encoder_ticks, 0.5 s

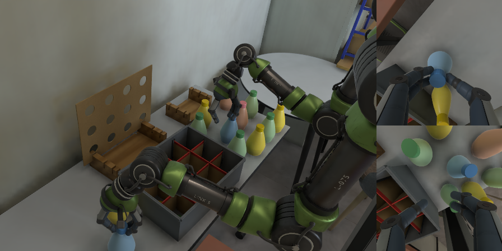R joints 9 1 112 -144 97 -53, 466 -216 169, -11 1 -99, -56 -82 5, 43, tips 0 -31 145, 12 30 146, -12 30 147. L joints 10 1 103 -16 -67 -155, 522 329 124, 0 0 -100, 83 56 0, 21, tips 0 19 144, 12 -19 146, -12 -20 146. Torso joints 676. Base. Camera 170 751 898, 32 -72 -62, -88 -47 8
2147,2054,3322,404,3151,1446,43,0,-31,145,12,30,146,-12,30,147,2163,2062,3221,1862,1282,284,21,0,19,144,12,-19,146,-12,-20,146,676,0,0,2048

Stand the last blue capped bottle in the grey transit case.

2303,2013,3352,407,3089,1395,44,0,-31,145,12,30,146,-12,30,147,2122,2126,3356,1851,1081,262,6,0,8,140,12,-10,143,-12,-10,143,676,0,0,2048
